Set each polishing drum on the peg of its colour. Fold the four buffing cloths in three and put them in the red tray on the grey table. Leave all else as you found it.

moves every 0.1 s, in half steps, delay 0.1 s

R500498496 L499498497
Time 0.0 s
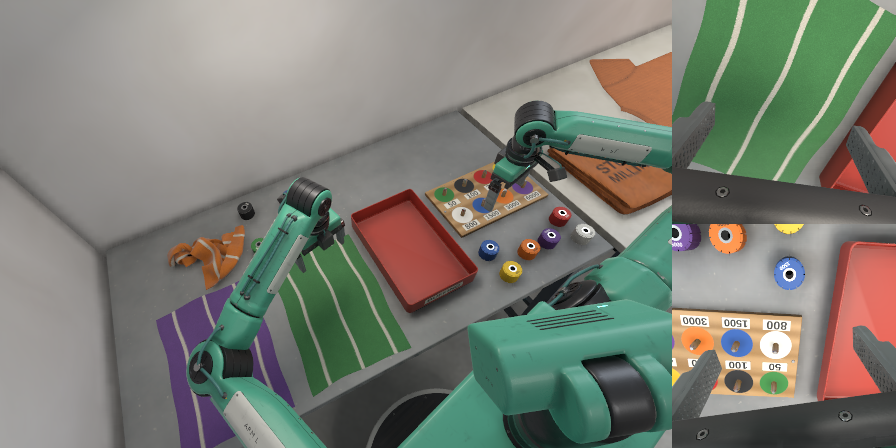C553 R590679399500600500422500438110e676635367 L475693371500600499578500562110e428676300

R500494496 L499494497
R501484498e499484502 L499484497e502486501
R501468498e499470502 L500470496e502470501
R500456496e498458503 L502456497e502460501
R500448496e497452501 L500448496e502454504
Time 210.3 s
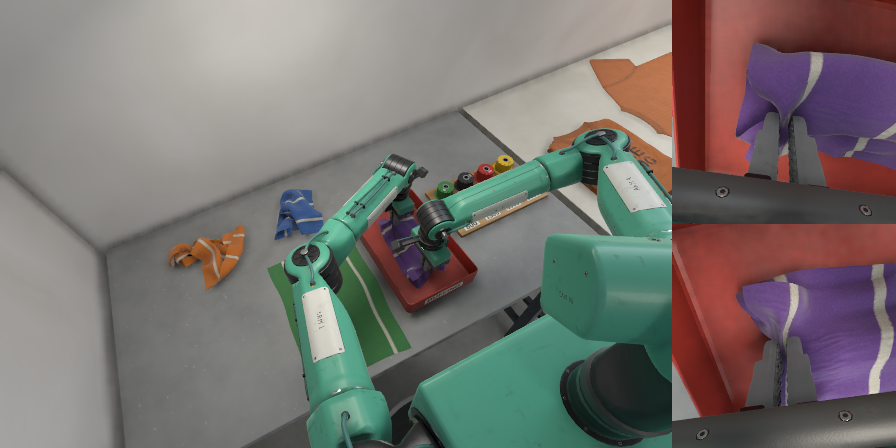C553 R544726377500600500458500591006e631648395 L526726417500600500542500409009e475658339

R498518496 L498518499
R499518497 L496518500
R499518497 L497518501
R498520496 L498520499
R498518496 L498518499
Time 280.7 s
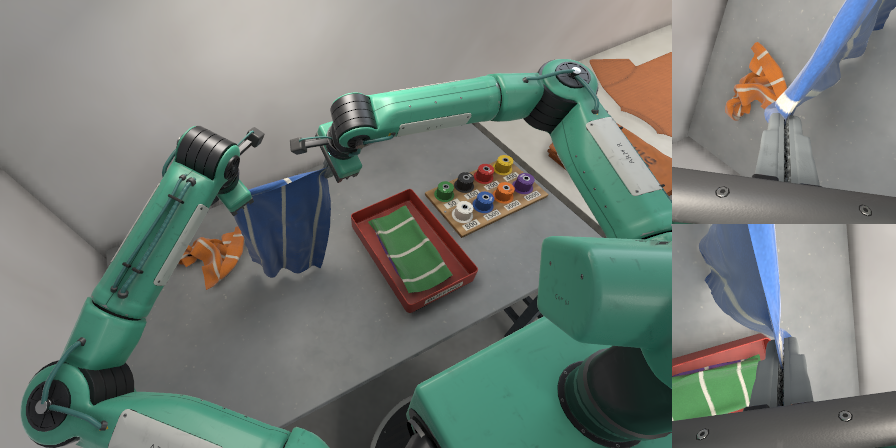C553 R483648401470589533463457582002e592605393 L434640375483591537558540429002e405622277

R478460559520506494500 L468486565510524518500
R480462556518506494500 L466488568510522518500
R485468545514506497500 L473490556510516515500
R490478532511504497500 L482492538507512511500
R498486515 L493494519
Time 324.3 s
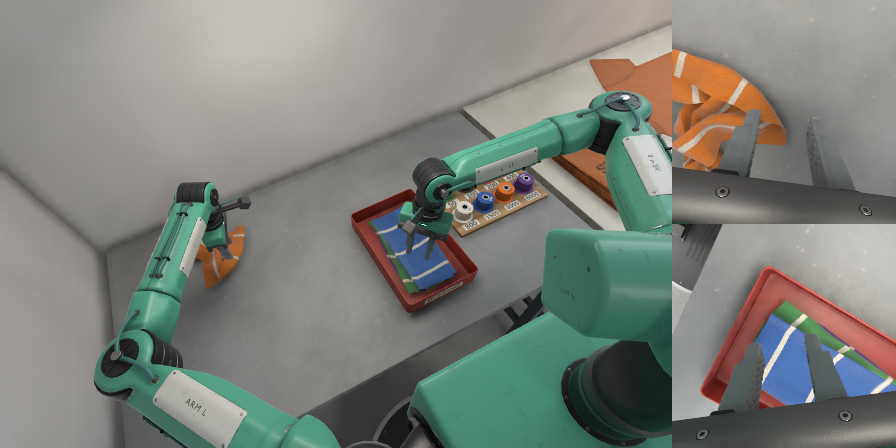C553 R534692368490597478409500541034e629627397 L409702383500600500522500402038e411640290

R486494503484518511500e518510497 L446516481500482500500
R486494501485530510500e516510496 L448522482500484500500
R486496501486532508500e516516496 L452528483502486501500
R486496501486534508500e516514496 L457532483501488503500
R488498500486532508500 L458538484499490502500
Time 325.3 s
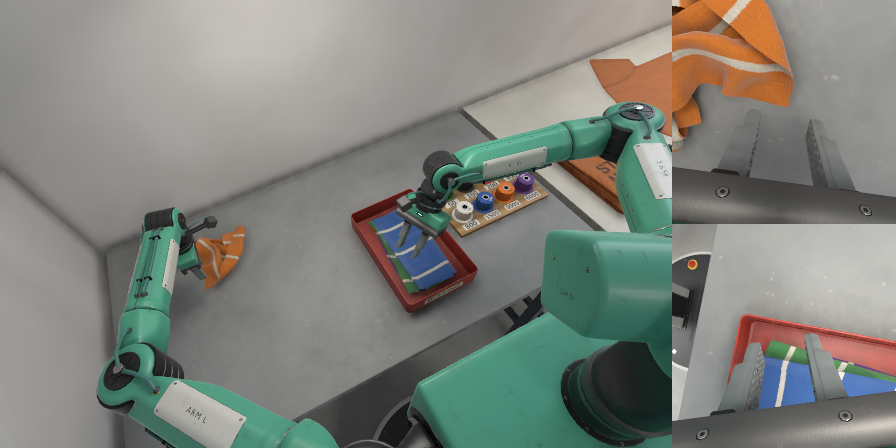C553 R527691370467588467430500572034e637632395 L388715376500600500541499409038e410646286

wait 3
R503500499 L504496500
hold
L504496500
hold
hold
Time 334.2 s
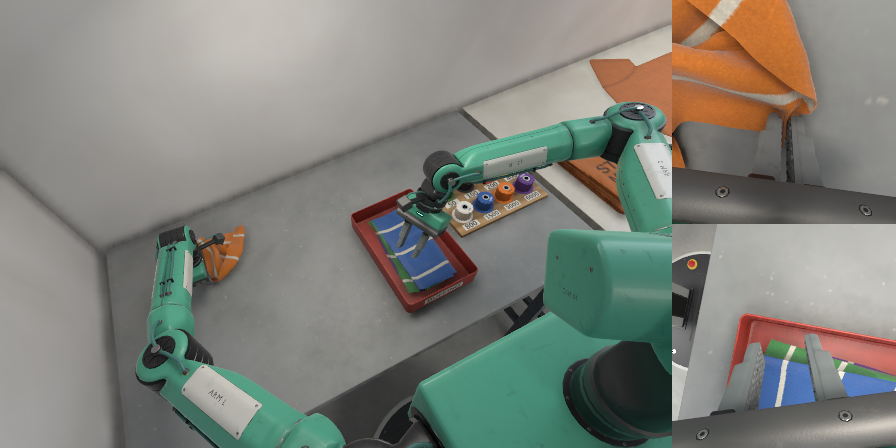C553 R528691370467588467430500571034e637632395 L384737379500600501538500408006e417655295

L513440494500492500495
L522426490500486500500
R504498498 L531422488500480500500
L533422487500478500500e481464481
L535426489498476499500
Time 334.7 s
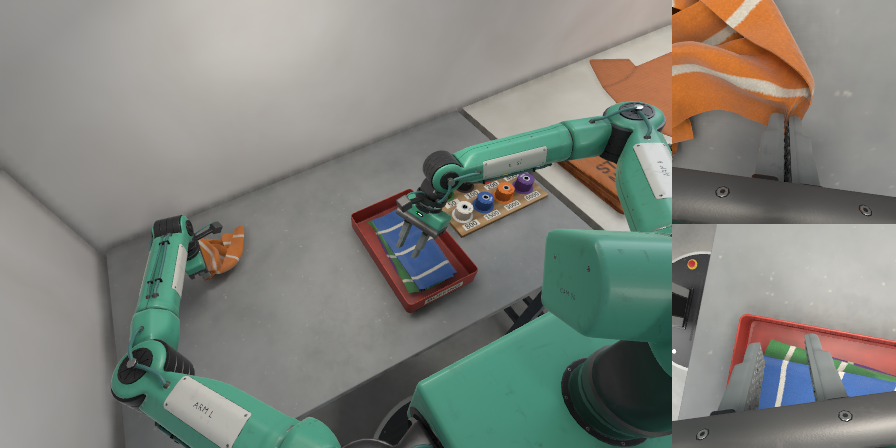C553 R527691370467588467430500571034e637632395 L389722378500600500547501412002e411649288

L537426490498476499500
L542430488500474500500
L546432486500472500500
L550436486499468497500
L557440488499466497500
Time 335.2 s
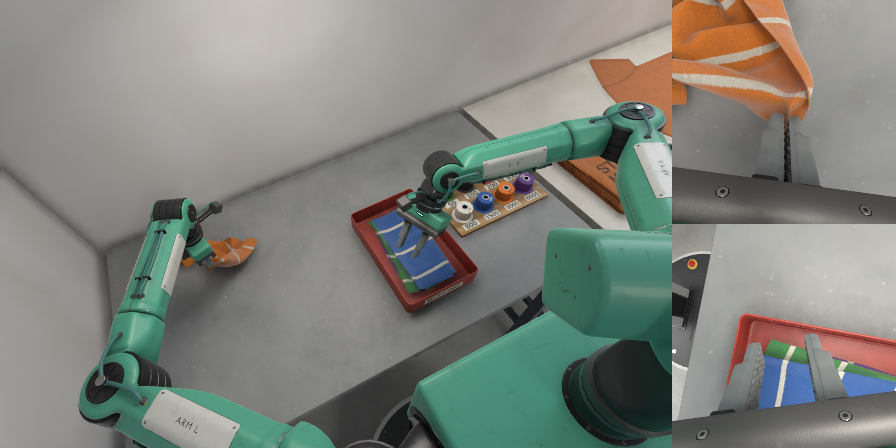C553 R528691370467588467430500571034e637632395 L399703375499600500566501425002e407641281

L559444487500466500500
L561444488500466500500
L561444488500466500500e498476503
L561446488498466499500e500478507
L561444488499466497500
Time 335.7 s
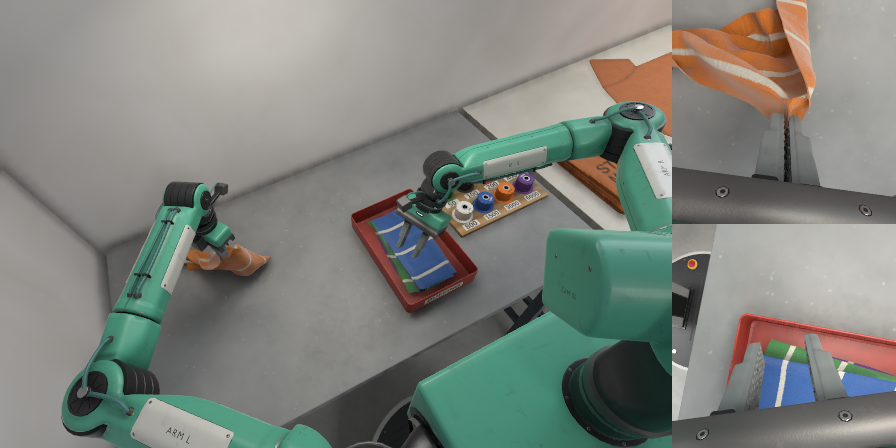C553 R528691370467588467430500571034e637632395 L414688372499600501587501450002e405636279

L561444488501466498500
L561446488500466500500
L562448486498466499500
L564454487498464499500
L567458489500464500500
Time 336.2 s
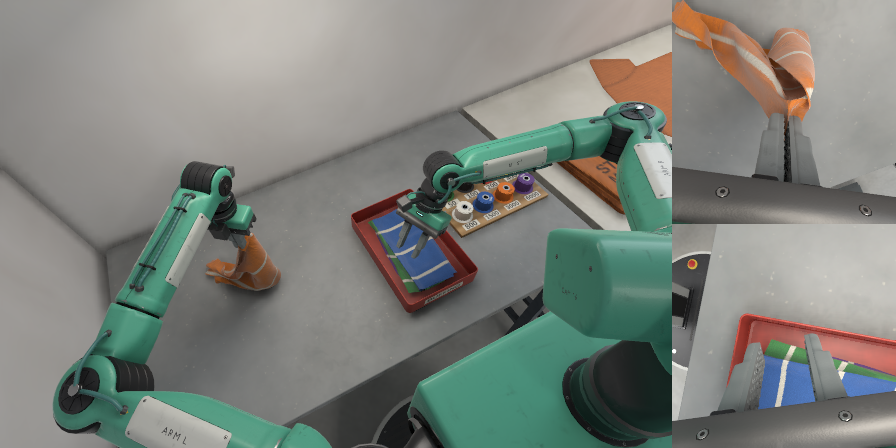C553 R528691370467588467430500571034e637632395 L431674369500600500598500480002e406632280

L567468489500464500500
L567474489501464498500e508488521
L570478489501464498500
L572478490500464500500
L572480490498464499500
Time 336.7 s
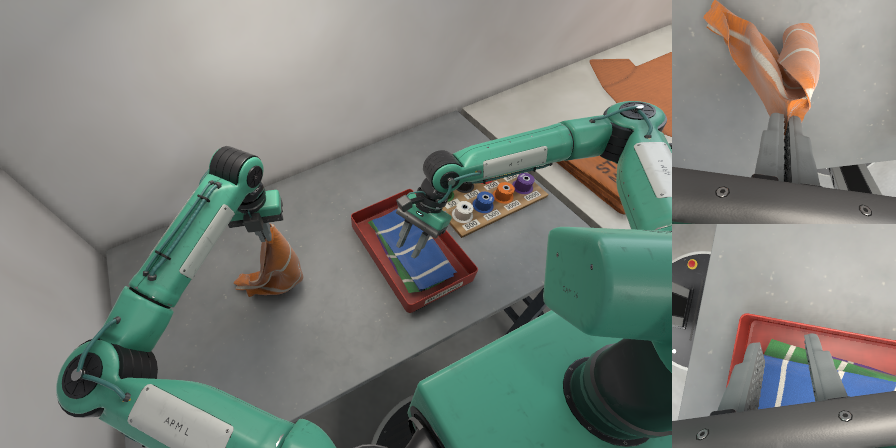C553 R528691370467588467430500571034e637632395 L449665367500600501599500514002e407629285

L568482492499466497500
L554486493501472498500
L537488492500482500500e507482516
Re497500501 L519492495500490500500e505480508
L507496497
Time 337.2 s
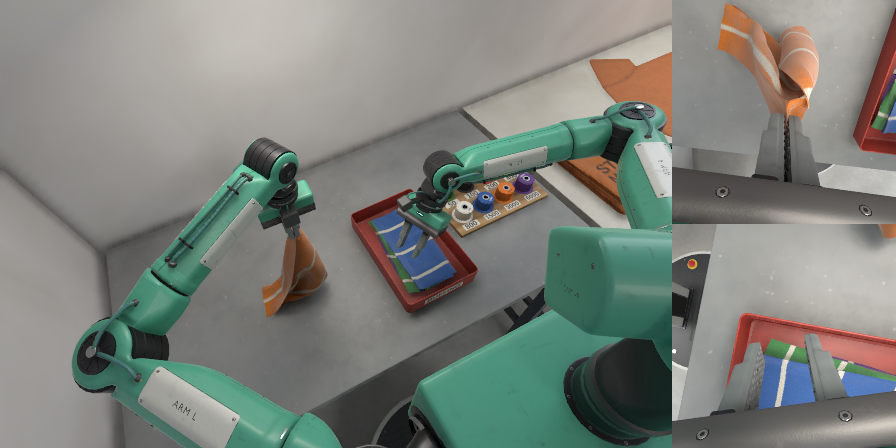C553 R528691370467588467430500571034e637632395 L464661365500600500592500540002e410626292

hold
hold
hold
hold
hold
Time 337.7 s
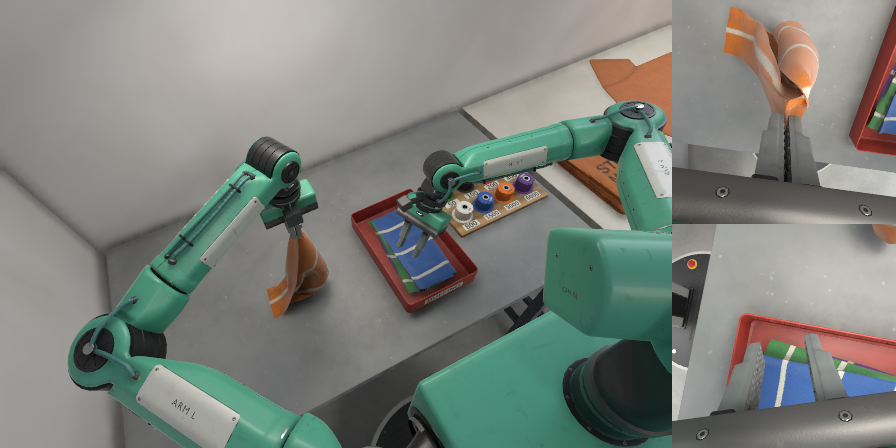C553 R528691370467588467430500571034e637632395 L465661365500600500591500542002e410625292

L499500497
hold
hold
hold
hold
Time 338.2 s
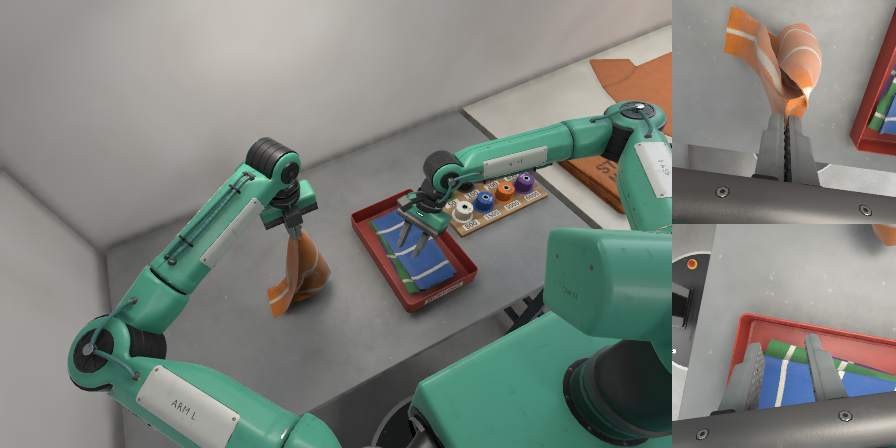C553 R528691370467588467430500571034e637632395 L465661365500600500591500541002e410625292

hold
hold
hold
hold
hold
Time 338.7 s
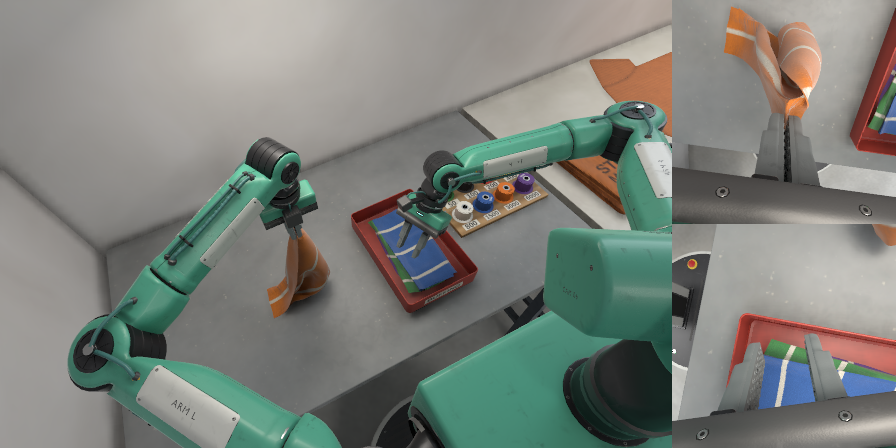C553 R528691370467588467430500571034e637632395 L465661365500600500591500541002e410625292

hold
hold
hold
hold
hold
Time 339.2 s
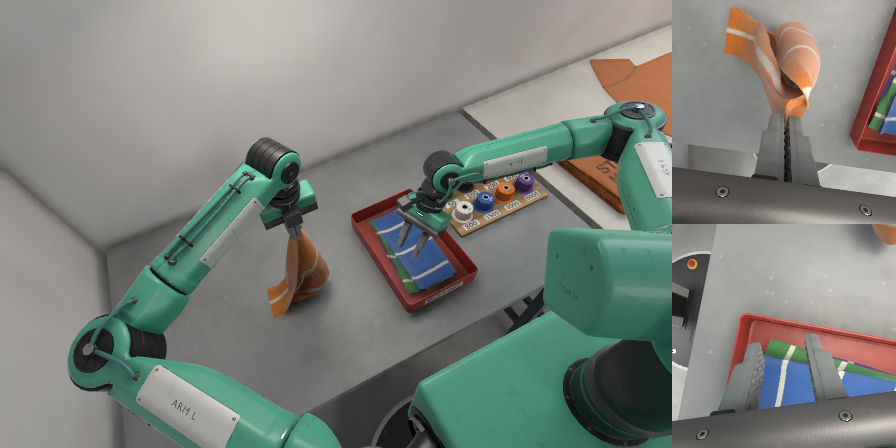C553 R528691370467588467430500571034e637632395 L465661365500600500591500541002e410625292

hold
hold
hold
hold
hold
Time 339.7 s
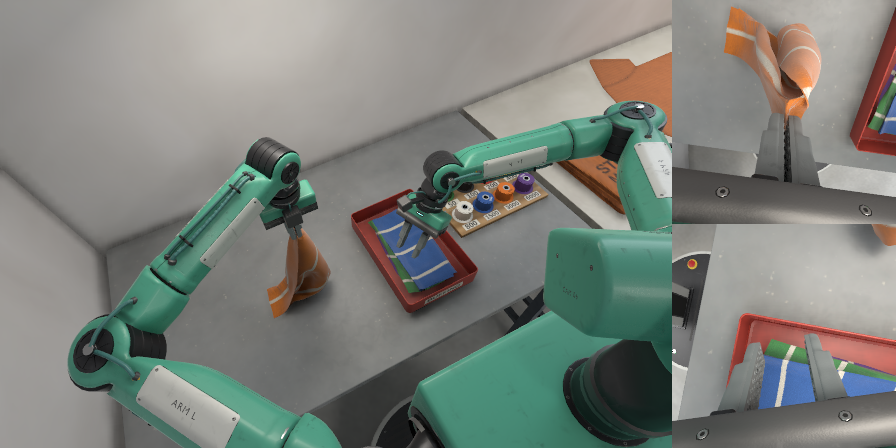C553 R528691370467588467430500571034e637632395 L465661365500600500591500541002e410625292

hold
R501492498 L502490497
R501480498e498488499 L502478497e501480503
R501466498e498474499 L501466498e501466503
R502454497e497458501 L501456498e501456503
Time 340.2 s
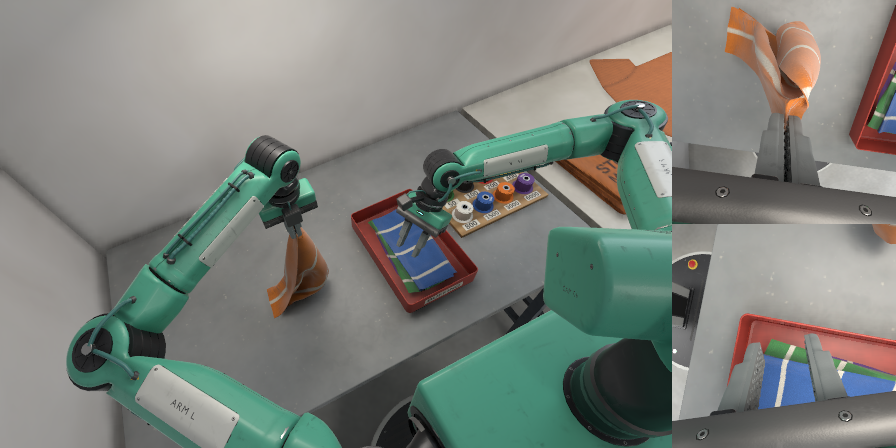C553 R528689370467588467430500571034e637630395 L465659365500600500591500541002e410624292

R502448497e497456501 L502448497e502458504
R501448498e497458501 L501446498e502456504
R501456498e497464501 L501458498e503460507
R501462498e497466501 L501462498e501464503
R499462497e497464501 L501462498e502466504
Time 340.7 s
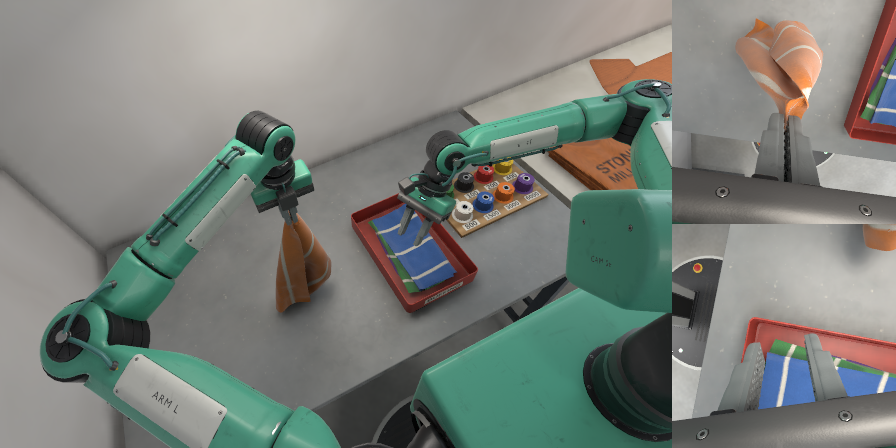C553 R528676370467588467430500571034e638619395 L465647365500600500591500542002e410612292

R499458497e497460501 L502456497e502462504
R502454497e497458501 L502452497e501458505
R502454497e497458501 L501454498e502456504
R501462498e497464501 L501462498e502464504
R501464498e497466501 L501462498e501464503
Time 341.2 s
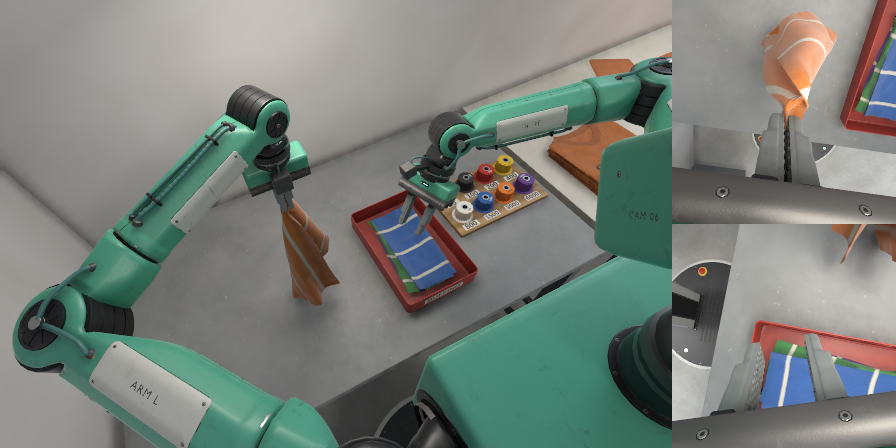C553 R528665370467588467430500571034e638608395 L465635365500600500591500541002e410600292

R501460498e497462501 L501460498e502462504
R501464498e497466501 L502464497e501466503
R502466497e497468501 L502466497e501466503
R502470497e497470501 L501470498e501470503
R501480498e497478501 L501480498e501480503
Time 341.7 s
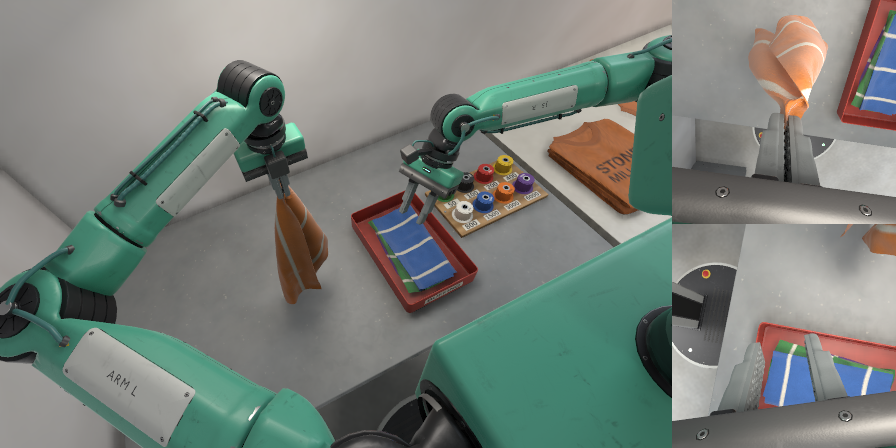C553 R528655370467588467430500571034e638598395 L465626365500600500591500542002e410590292

hold
hold
hold
hold
hold
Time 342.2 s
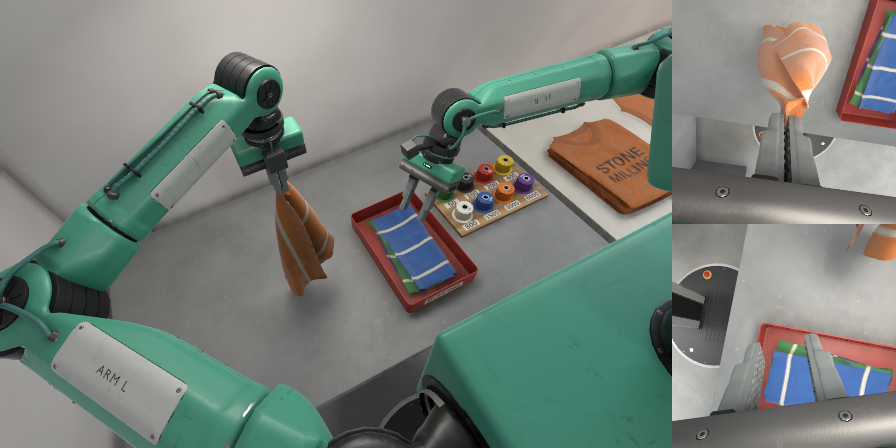C553 R528653370467588467430500571034e637595395 L465624365500600500591500541002e410588292

L502498497
hold
hold
hold
hold
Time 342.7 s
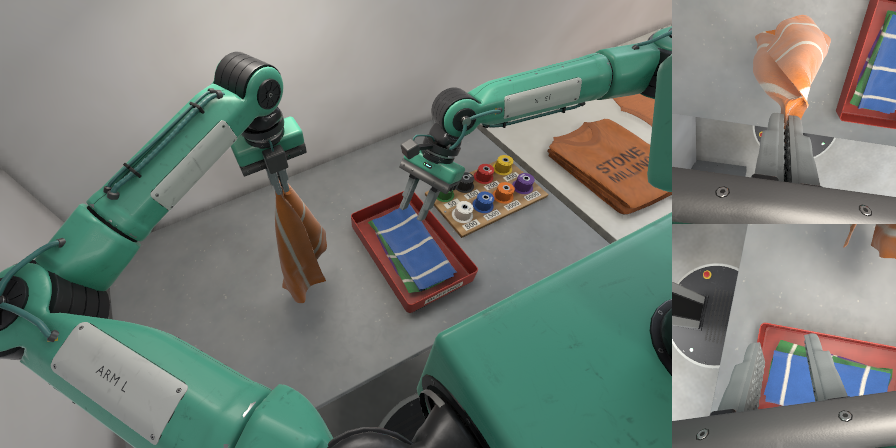C553 R528653370467588467430500571034e637595395 L465624365500600500591500541002e410588292

hold
hold
hold
hold
hold
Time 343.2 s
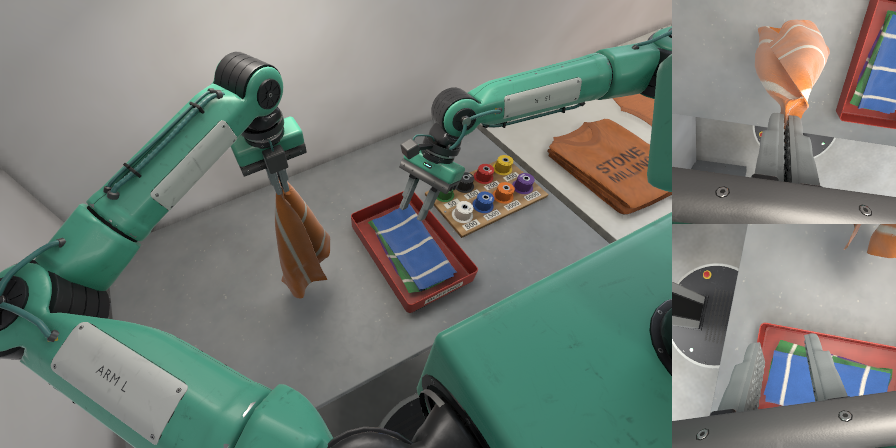C553 R528653370467588467430500571034e637595395 L465624365500600500591500542002e410588292

hold
hold
hold
hold
hold
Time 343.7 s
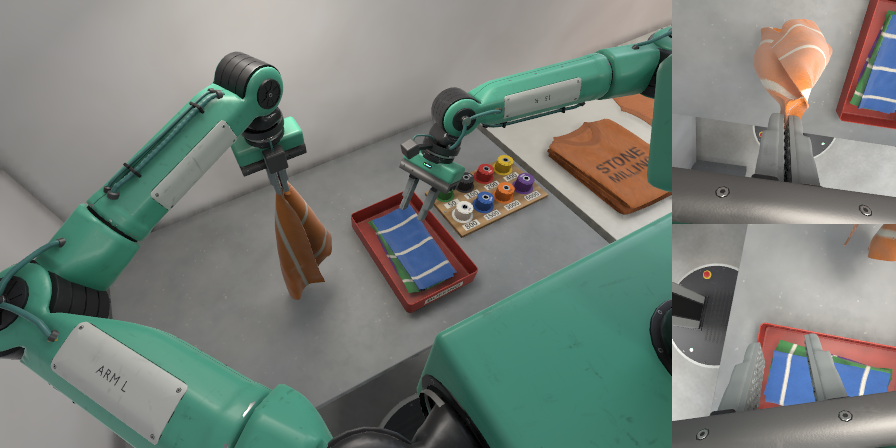C553 R528653370467588467430500571034e637595395 L465624365500600500591500541002e410588292

hold
hold
hold
hold
hold
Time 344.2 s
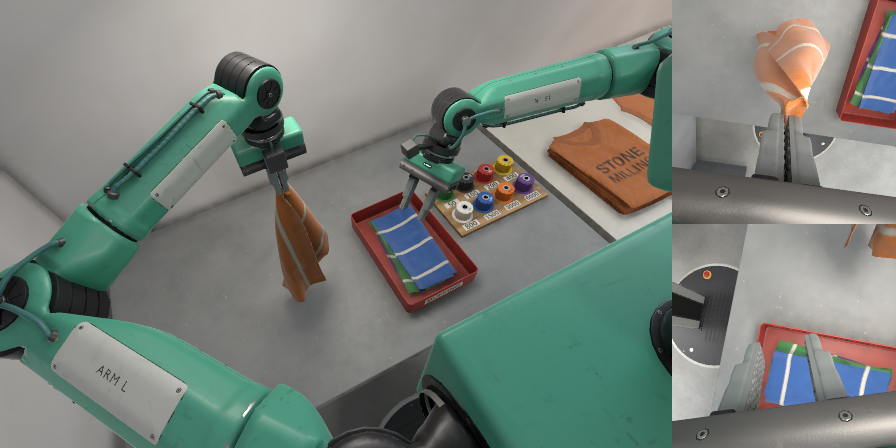C553 R528653370467588467430500571034e637595395 L465624365500600500591500541002e410588292

hold
hold
hold
hold
hold
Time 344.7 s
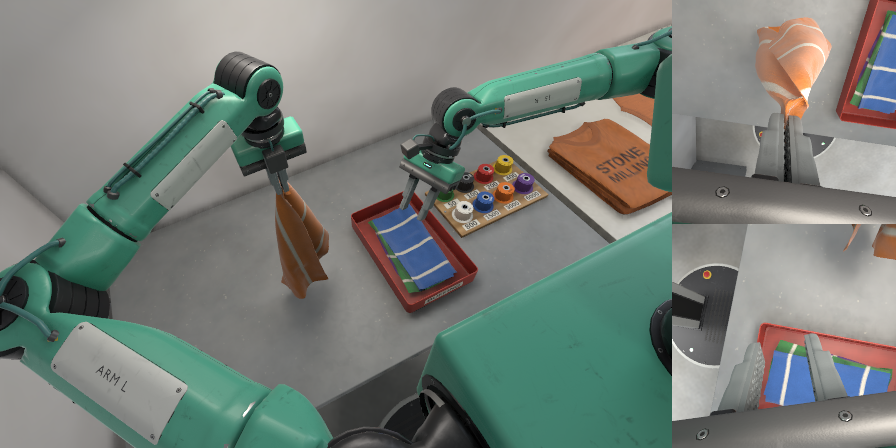C553 R528653370467588467430500571034e637595395 L465624365500600500591500541002e410588292

hold
hold
hold
hold
hold
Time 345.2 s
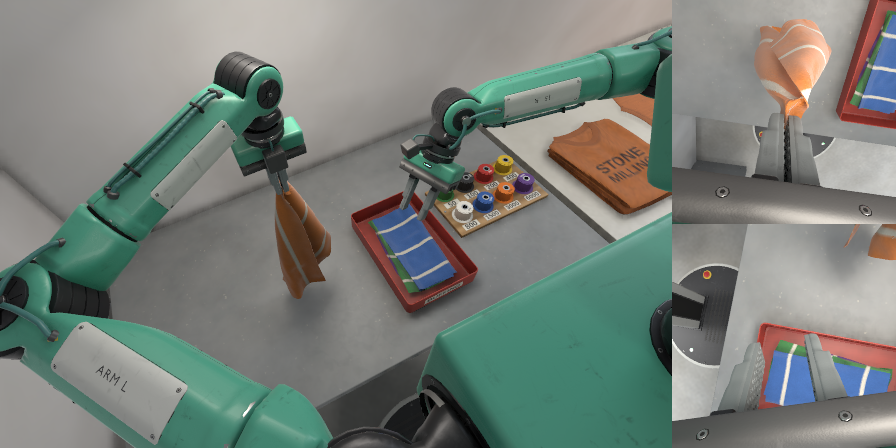C553 R528653370467588467430500571034e637595395 L465624365500600500591500541002e410588292

hold
hold
hold
hold
hold
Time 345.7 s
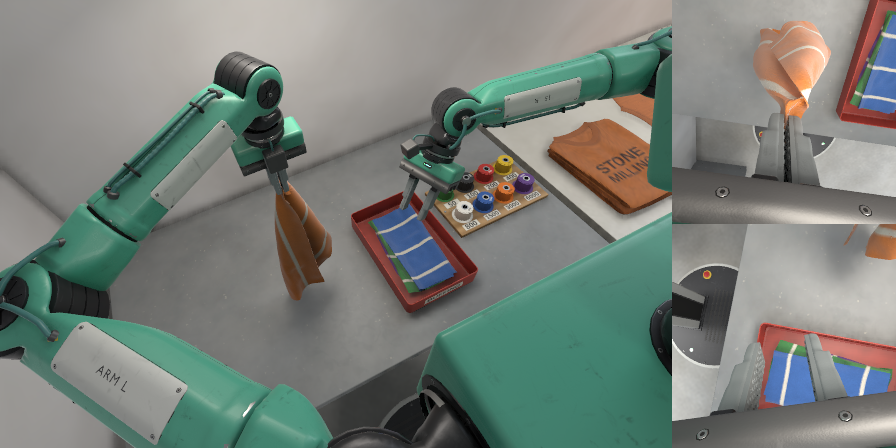C553 R528653370467588467430500571034e637595395 L465624365500600500591500541002e410588292

hold
hold
hold
hold
hold
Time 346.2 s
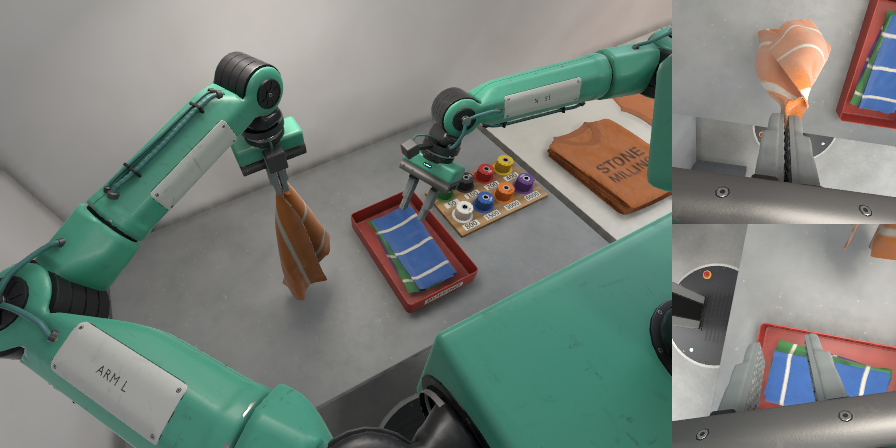C553 R528653370467588467430500571034e637595395 L465624365500600500591500541002e410588292

hold
hold
hold
hold
L502498497500514500500
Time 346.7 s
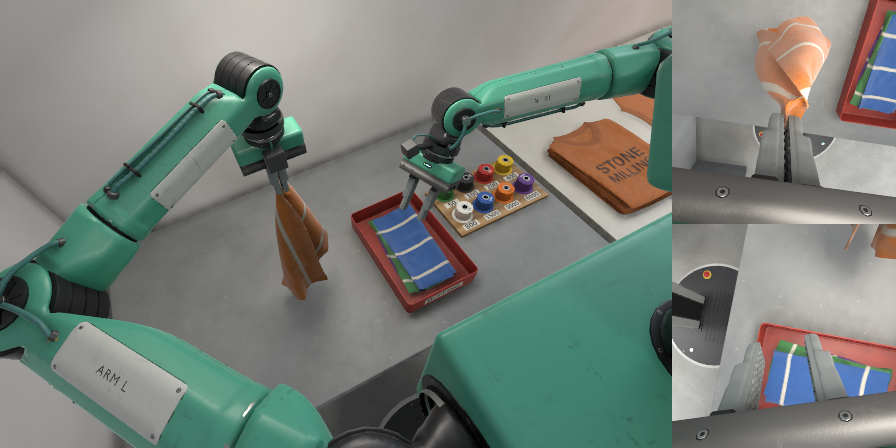C553 R528653370467588467430500571034e637595395 L465624365500600500591500541002e410588292

L502498497500530500500
L501498498500544500500
L501498498500556500500
L501498498500566500500
L501498498502570501500e502498504
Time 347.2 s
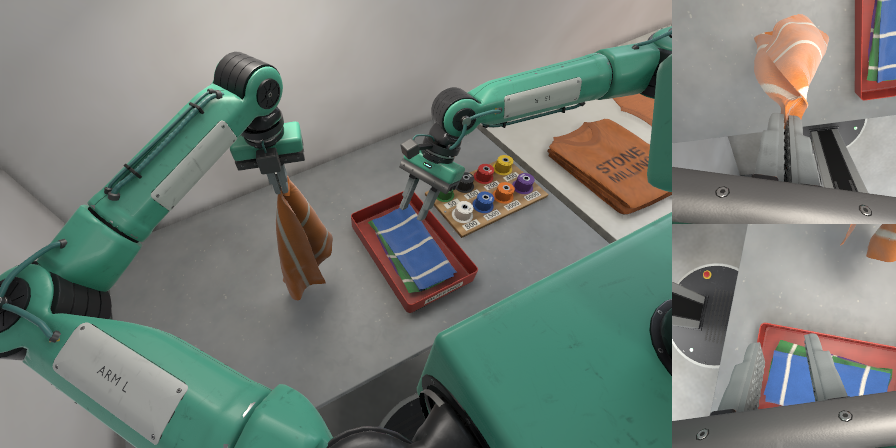C553 R528653370467588467430500571034e637595395 L465624365500600500600500505002e410589292

L501498498502572501500
L502496497499572502500
L502498497499574502500
L501498498500574500500
L501498498500572500500
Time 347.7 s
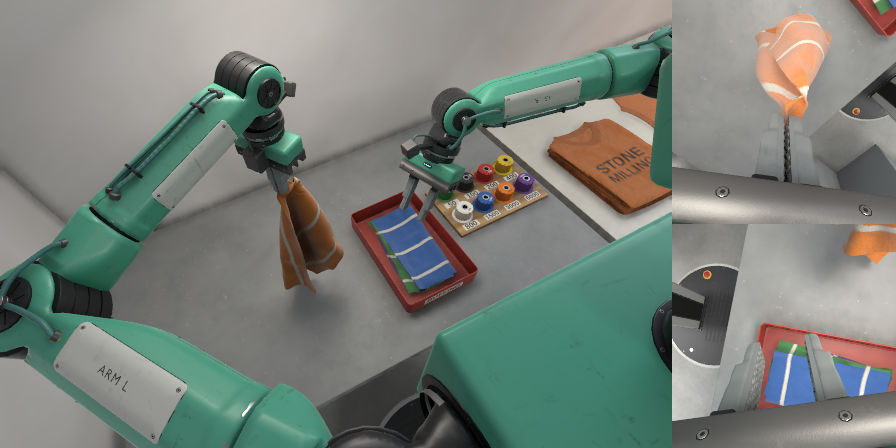C553 R528653370467588467430500571034e637594395 L465624365500600500580500441002e411589292

L502498497500572500500e501498503
L502498497500574500500
L500498496502572501500
L501498498502568501500
L501498498500562500500
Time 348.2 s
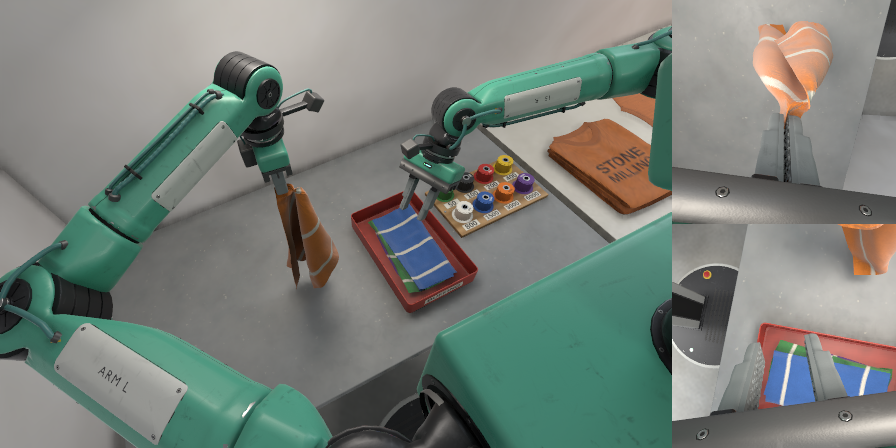C553 R528653370467588467430500571034e637595395 L465624365500600500525500403002e410589292

L501498498499550502500
L502498497500538500500
L502498497500520500500
L502498497500506500500
L501498498
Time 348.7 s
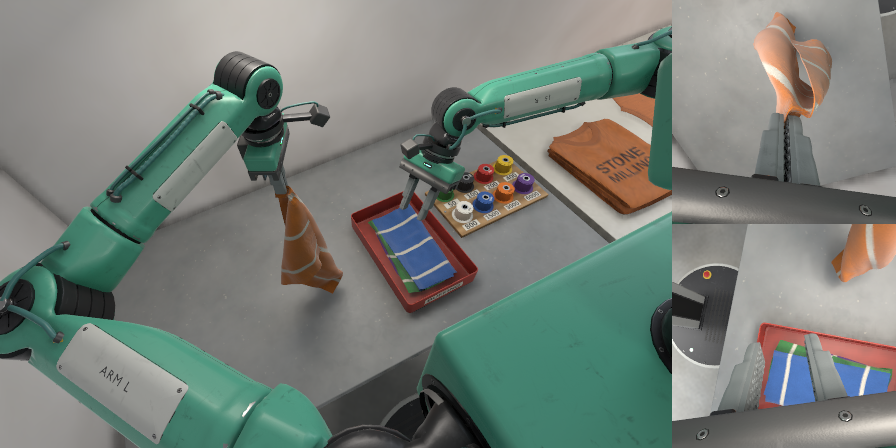C553 R528653370467588467430500571034e637595395 L465624365500600500491500400002e411590292

hold
hold
hold
hold
hold
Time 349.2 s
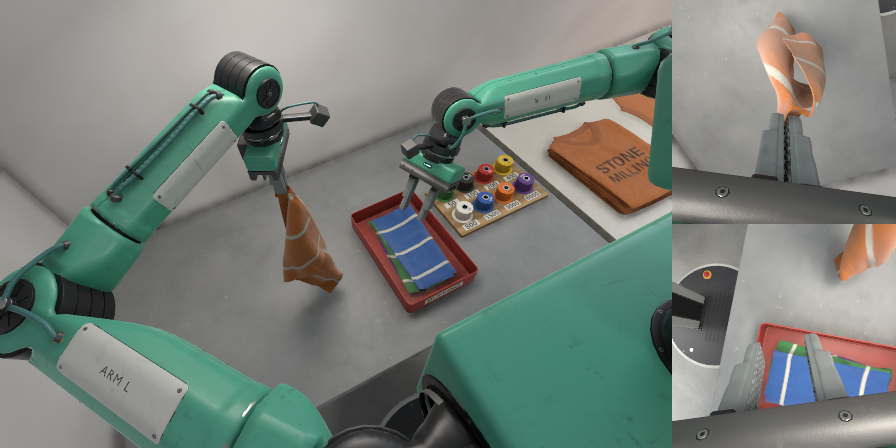C553 R528653370467588467430500571034e637595395 L465624365500600500491500400002e411590292

hold
hold
hold
hold
hold
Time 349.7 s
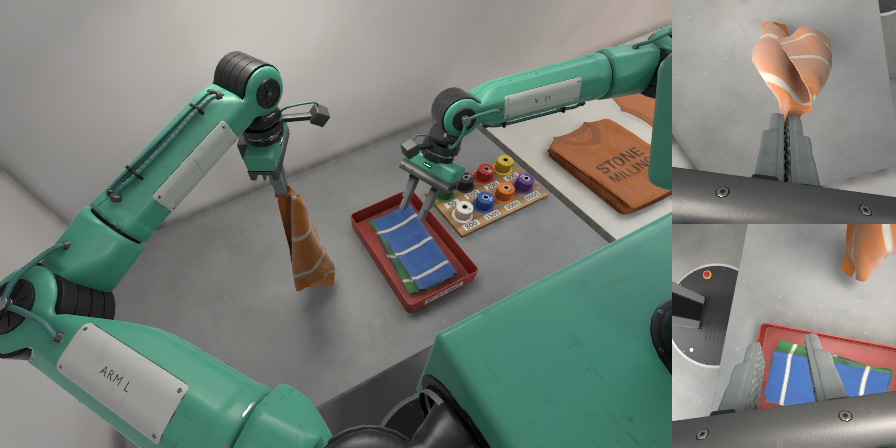C553 R528653370467588467430500571034e637595395 L465624365500600500491500400002e411590292

hold
hold
hold
hold
hold
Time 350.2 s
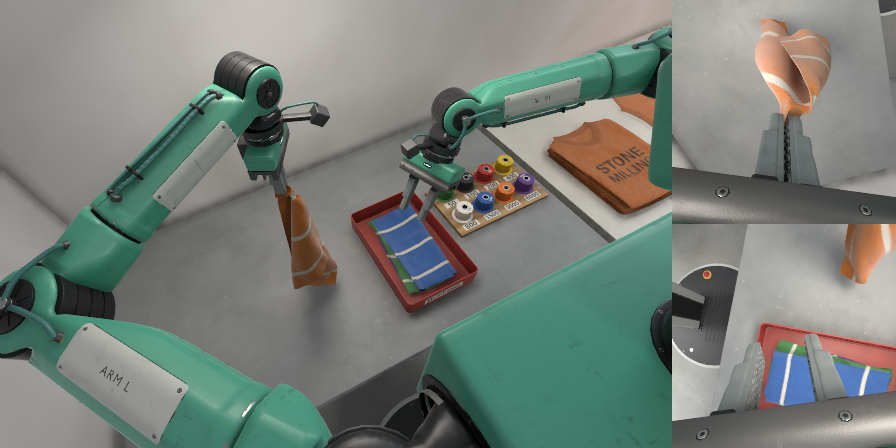C553 R528653370467588467430500571034e637595395 L465624365500600500491500400002e411590292

hold
hold
hold
hold
hold
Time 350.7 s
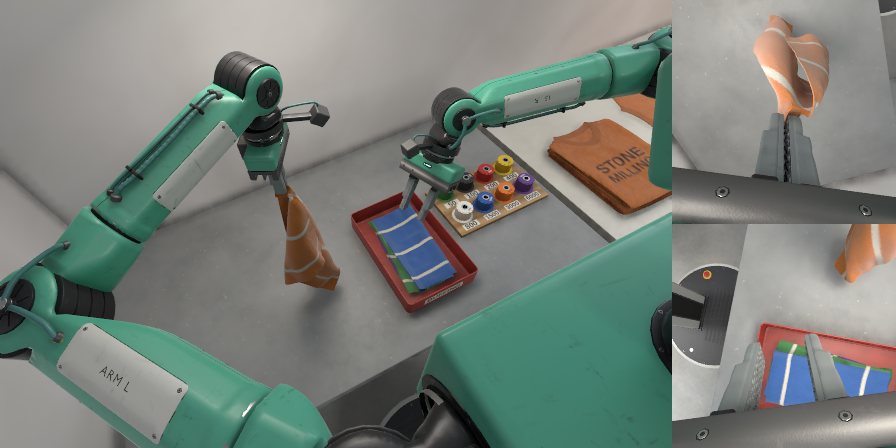C553 R528653370467588467430500571034e637595395 L465624365500600500491500400002e411590292

hold
hold
hold
hold
hold
